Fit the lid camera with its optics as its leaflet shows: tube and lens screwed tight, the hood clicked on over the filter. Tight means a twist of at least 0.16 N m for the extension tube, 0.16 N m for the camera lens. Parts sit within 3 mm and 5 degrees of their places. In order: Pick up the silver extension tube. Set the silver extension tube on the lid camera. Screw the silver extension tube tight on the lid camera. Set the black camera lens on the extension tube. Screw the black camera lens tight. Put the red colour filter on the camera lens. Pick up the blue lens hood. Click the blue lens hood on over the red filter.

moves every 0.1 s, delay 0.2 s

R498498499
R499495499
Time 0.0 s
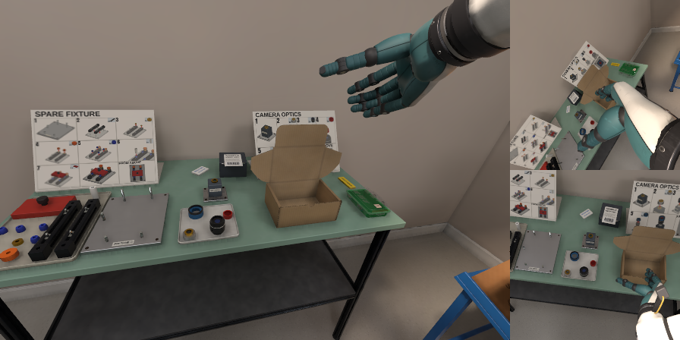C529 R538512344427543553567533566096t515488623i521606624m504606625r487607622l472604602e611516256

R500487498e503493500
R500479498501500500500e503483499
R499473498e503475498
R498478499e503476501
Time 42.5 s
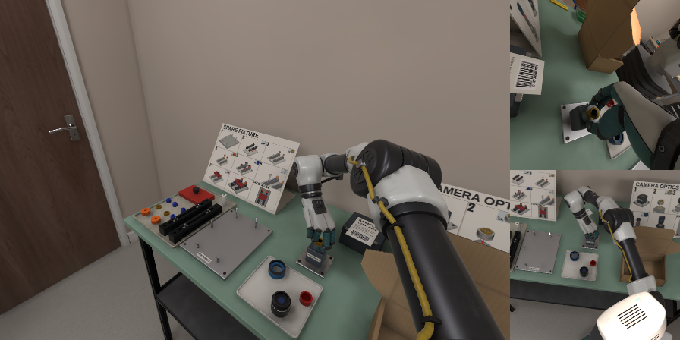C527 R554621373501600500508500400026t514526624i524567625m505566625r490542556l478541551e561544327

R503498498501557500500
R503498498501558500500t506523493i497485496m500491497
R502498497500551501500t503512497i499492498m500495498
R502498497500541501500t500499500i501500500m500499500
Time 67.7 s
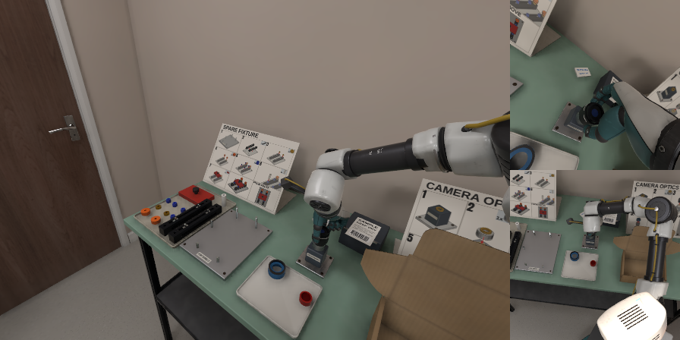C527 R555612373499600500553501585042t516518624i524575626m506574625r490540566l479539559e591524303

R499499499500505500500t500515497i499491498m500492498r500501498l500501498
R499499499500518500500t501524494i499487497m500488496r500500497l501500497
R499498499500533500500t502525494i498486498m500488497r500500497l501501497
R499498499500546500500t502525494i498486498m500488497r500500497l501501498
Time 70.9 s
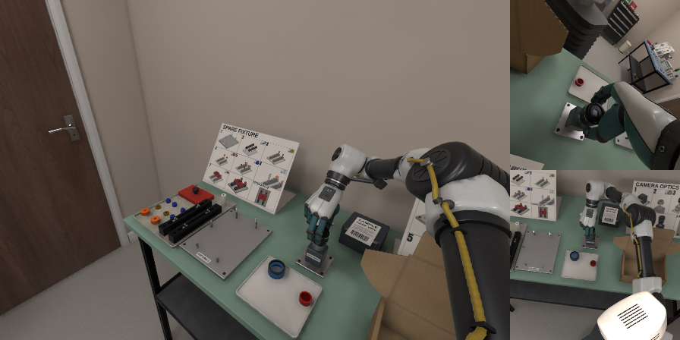C527 R554612373500600500445500416050t515514624i524579626m506580626r490540563l479539557e572540322

R500498497500441499500r500500502
R501498497500441499500r500500502l500500501
R501498498500441499500
R501497498500441499500
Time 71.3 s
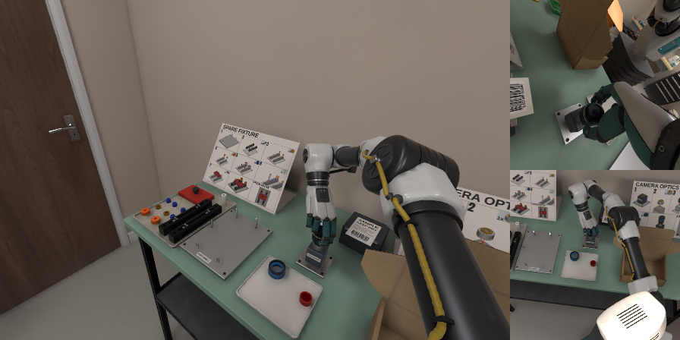C527 R554613373500600500523500403050t515514624i524579626m506580626r490540565l479539559e559537325

R501497498500441499500
R501497499500441500500
R501497499501441500500
R500497499501441500500
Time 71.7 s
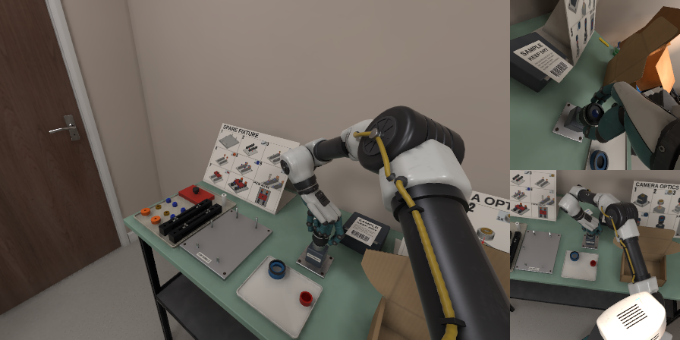C527 R555613373500600500587500450050t515514624i524579626m506580626r490540566l479539560e557525321

R499498498501441500500
R499498498500441500500
R499498499500441500500
R500498499500442500500
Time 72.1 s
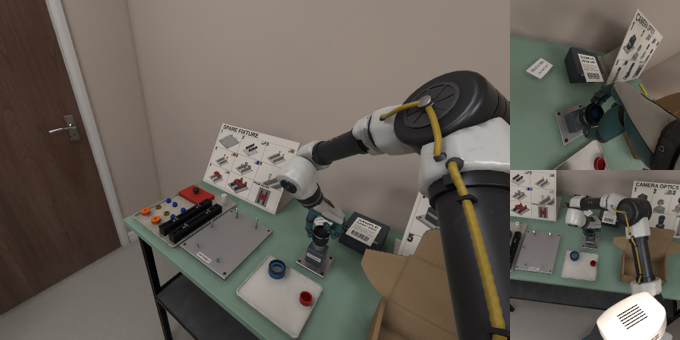C527 R555612373500600500596501530050t515514624i524579626m506579626r490540566l479539560e567516313

R500498499501448500500t500510500i500489500m500489500
R500498498501458500500t500507499i500496499m500496499l500500499
R499499499501473499500t500503500i500496500m500496500l500501500
R498499499501487499500t499506499i499494499m500496499
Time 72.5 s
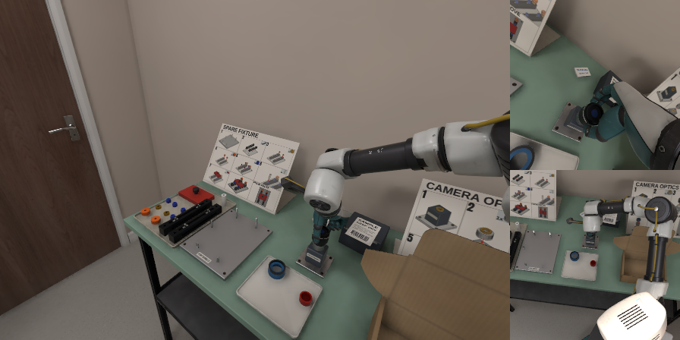C527 R555612373499600500553501585041t516518625i524575626m506574626r490540566l479539560e591524303

Rt500515497i499488498m500491498r500501498l501501498
R498498499500500500500t501525494i499485497m500488496r500500497
Rt502526493i499484496m499487495r500500497l501500497
Rm499487496r500500497l500500498
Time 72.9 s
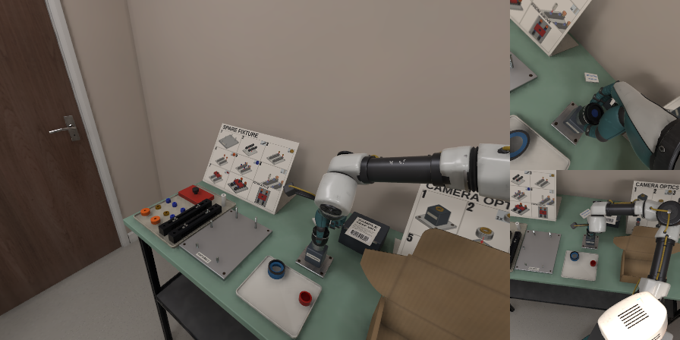C527 R554612373500600500543500590039t515519624i524573626m506573625r490540564l479540558e596528301

Rr500500497l500500498
R499498499500501500500r500500497l500500498
R499498499500504500500r500500497l500501498
R500498498500513500500
R500498498500525500500t503526493r500501497l500501498
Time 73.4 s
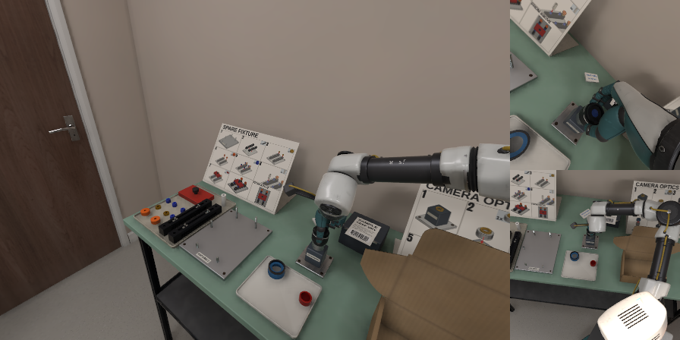C527 R554612373500600500543500590038t515519624i525573626m506573625r490540560l479540555e595527301

R499498499500540500500
R499498499500552500500
R499498499500557500500r499501499l500501498
R500498499500558500500
